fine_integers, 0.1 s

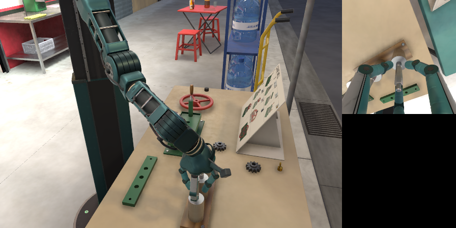R 557 231 134, 0 0 -100, 0 -100 0, 32, tips 0 -24 152, 21 12 152, -21 12 152. Base. Camera 1100 19 719, -84 22 -49, 26 96 -2
55669,23065,13403,-31412,40,34,3201,0,-2422,15245,2111,1219,15198,-2106,1216,15201,0,0,0

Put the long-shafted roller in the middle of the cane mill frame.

55667,23050,13167,-31399,41,-2,3197,0,-2442,15253,2116,1264,15208,-2150,1184,15209,-4,0,1
